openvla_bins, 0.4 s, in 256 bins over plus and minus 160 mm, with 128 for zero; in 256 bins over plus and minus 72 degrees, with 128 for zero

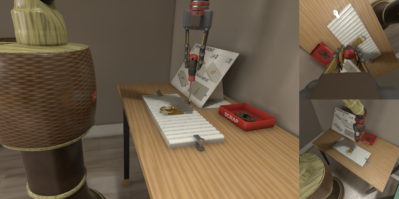R 161 -135 709, -2 92 39, -93 -16 34, 31. Base. Camera 358, 4 -93 -37

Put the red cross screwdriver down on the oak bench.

164 146 70 132 71 93 0 128 128 128
